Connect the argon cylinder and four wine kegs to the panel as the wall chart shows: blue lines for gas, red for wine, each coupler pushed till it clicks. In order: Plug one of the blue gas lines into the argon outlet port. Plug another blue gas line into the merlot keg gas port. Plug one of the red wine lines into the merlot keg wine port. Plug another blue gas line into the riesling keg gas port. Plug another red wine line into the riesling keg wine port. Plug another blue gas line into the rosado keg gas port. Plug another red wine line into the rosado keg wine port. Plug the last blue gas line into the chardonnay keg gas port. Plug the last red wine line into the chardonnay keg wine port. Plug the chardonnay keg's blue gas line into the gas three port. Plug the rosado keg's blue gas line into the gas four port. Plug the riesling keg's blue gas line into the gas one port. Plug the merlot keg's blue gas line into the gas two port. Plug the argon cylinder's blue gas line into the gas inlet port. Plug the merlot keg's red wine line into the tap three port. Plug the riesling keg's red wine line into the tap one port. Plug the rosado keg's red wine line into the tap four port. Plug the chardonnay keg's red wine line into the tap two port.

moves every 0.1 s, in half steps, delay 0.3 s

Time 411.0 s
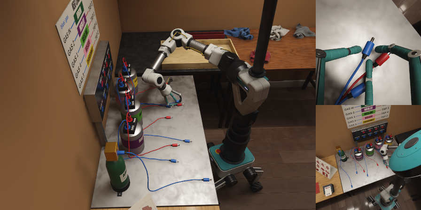C545 R530794550549585518535500406028t500477699i519511699m486510697e534702611

R507510497t500499500i501500500m500498502
Rt500507498i492495497m502497500e500518503
R507508500t500516495i483490493m509492496
R506506499500500500500t500523492i475485489m516488492
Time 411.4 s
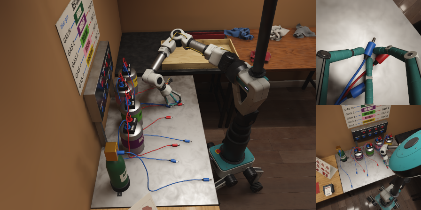C545 R530794550549585518535500406017t500484700i514509700m491507698e534702610

R506506499m516488492
hold
hold
hold
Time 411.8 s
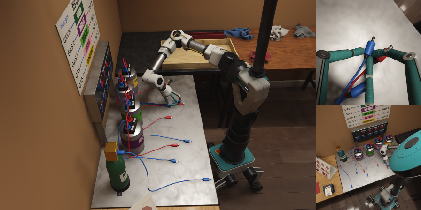C545 R531795550550585519535500406010t500485699i507509697m495506696e534704611

R504488501
R503468500498498503500
R504426498491486513500
R502388497482470526500t500515495i490489495m508492496
R501360496470446535500
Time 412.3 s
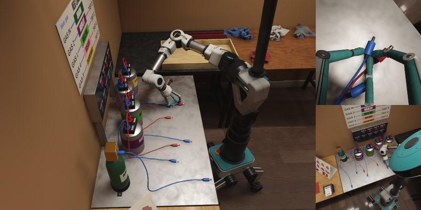C545 R531795550549585519535500406010t500485699i507509697m495506696e534704611

R496346495465424539500
R487342494467408540500
R479342492473398539500
R468346490479394537500e535462520
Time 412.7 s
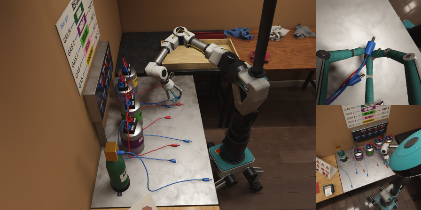C545 R529778549533593517553496415010t500485699i506509697m494506697e542699619

R459350489488392535500t500516495i489488495m510491496
R447354485495390535500t500518494i486487493m512490494
R435360484502390536500t500520493i484485492m515488493
R420370481509390533500t500518494i486486493m512490494
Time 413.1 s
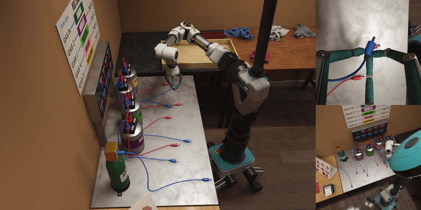C545 R523754548504599511590502456010t500485699i506509697m494506697e548693623

R408380482514392532500t500515495i490488495m509492496
R392394481522394532500e494468484
R380410480527394531500e493470483
R368430479533396530500t500516495i489488495m510491495
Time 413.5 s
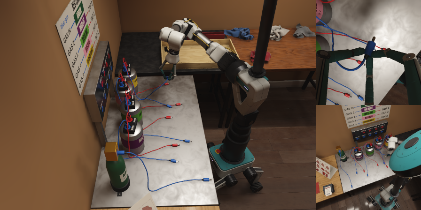C545 R510732545479598507597520515010t500485699i506509697m494506697e548687621

R357448481537398528500t500518494i487486493m513490494
R351472484541400526500t500520493i484485492m515488492
R347492486543402525500i483484491m516488492
R343512488542412520500e471508475
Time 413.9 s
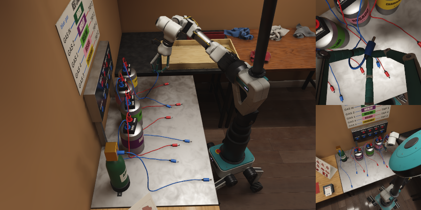C545 R489718542461592503568527568010t500485699i506509698m494507697e546682617

R343528488537426516500e467504467
R353538490526450511500e463506462
R371542493
R404536494507488505500
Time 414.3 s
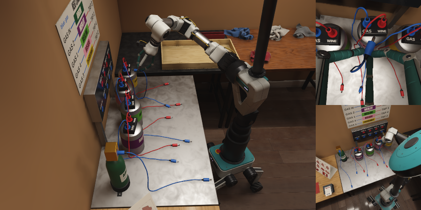C545 R467716540451587500527515595010t500485699i506509698m495506697e542682613

R436528497
R465516498
Rt500515495i490489495m508492496
hold
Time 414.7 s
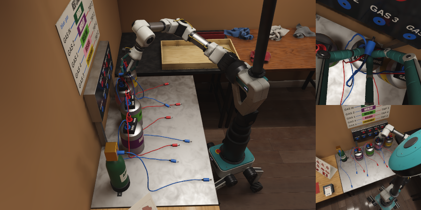C545 R443723539448585499505504600010t500485699i506509698m495506697e535682606

hold
hold
hold
R497496498
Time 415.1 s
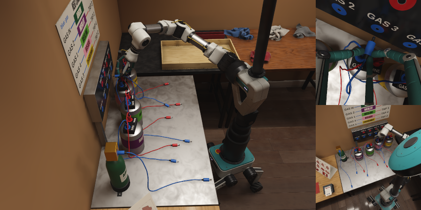C545 R439724539447585499505504600010t500485699i506509698m494507697e534683605

R488496496499502502500
R481496496
R478496497
R482496497
R485496497
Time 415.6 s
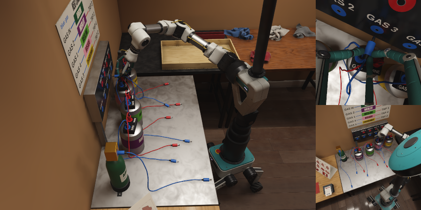C545 R438724539447585499505505600010t500485699i506509698m494507697e534683604

R485498497
R484498499
hold
hold
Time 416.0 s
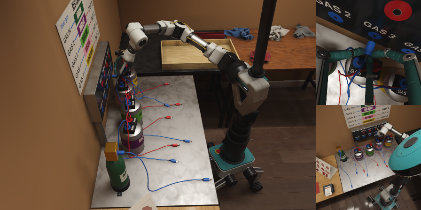C545 R435724538447585499505505600010t500485699i506509698m494507697e533683603

Rt500517495i488487494m512490495
Rt500519494i486486493m515489493
Rt500521493i484484492m517488492
hold
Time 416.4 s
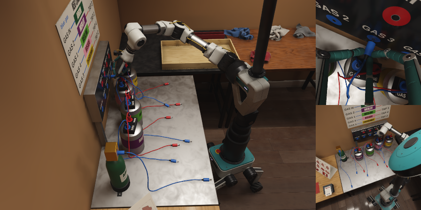C545 R433724538447585499505505600010t500485699i506509698m494507697e532683602

Rt500524491i481482489m521485489
R494498498499502504500t500526489i478480487m524484487
R490498498499502509500
R486500500498502513500t500527489i477479486m525483486
R480502501498500513500t500528489i475477485m526481486
R479500502499500512500m527481485
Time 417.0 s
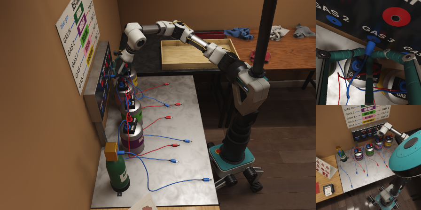C545 R433724538446584499506505600009t500486698i505510697m494507697e532683602

R474500502t500529488
R474500502i476478484
R476500503
hold
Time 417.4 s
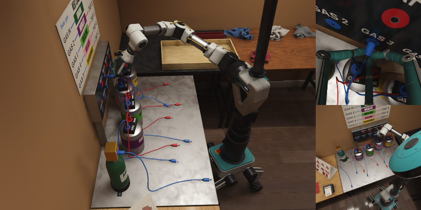C545 R431724538442581498505506600010t500486698i502510697m492506697e532684603

hold
hold
hold
R496498499t500516494i487487493m517489493
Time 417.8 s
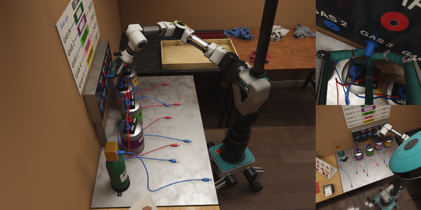C545 R430724538441581498505506600010t500487698i501510696m492507697e532684603

R506498499500500500500t500501500i499499500m502499500
R510496500t500499500i501500500m499500500
R513494499t500499500i501500500m499500500
R521484498t500499500i501500500m498501500
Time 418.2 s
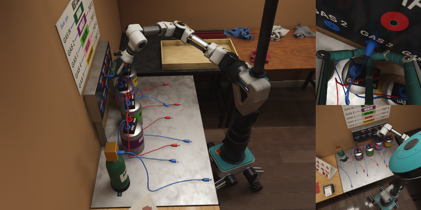C545 R430724538441581498505506600011t500486698i502511697m492507697e532684603

R534472497t500499499i502501499m498501500
R564454499494508501500t500492500i512503501m491504501
R591444502487520498500i515502502m490504502e534486536
R611454504467544494500i513501502m492503502
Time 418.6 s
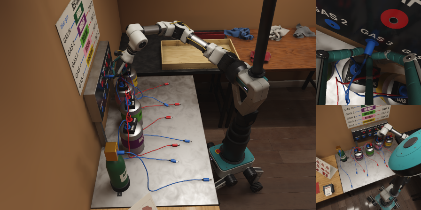C545 R432724538442581498505506600015t500483699i503512697m490508697e533684604

R620472506452568489500t500498501i507499501m496501501
R617498506441586483500i504499501
R613518506436596480500m498500500
R606530505436602477500
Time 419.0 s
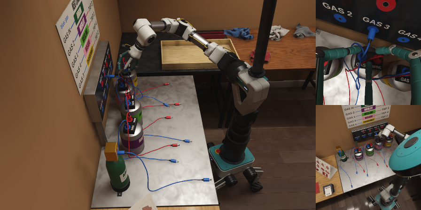C545 R448716539442582498524520595035t500475699i520513699m480512699e539682610

R603542506438604474500e525524534
R596550506440606471500e523524530
R593558506443608470500e523528530
R586564506447610468500e521530529
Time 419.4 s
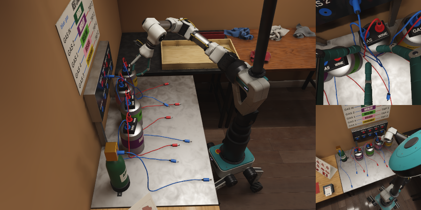C545 R464720539449586497565541564037t500475700i522513699m478512699e542685614

R581572506452610464500
R577576505456612462500
R573580504460614460500
R567582505466614457500
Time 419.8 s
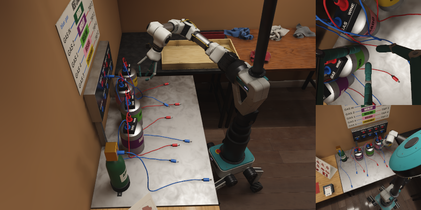C545 R480732541463593495593537494037t500475700i522513699m478512699e546689620

R563586505470616455500
R557590503477616452500e509528511
R551594504483616451500
R545596502489616449500
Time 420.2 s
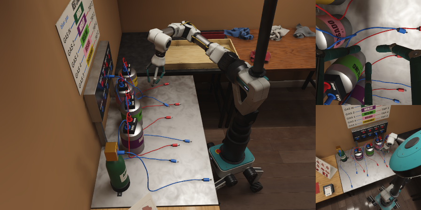C545 R491744541479597493579513440037t500475700i522513699m478512699e547694622

R539600503496616446500
R532604503506612443500
R528608502511606442500
R520608502512582448500e470522477
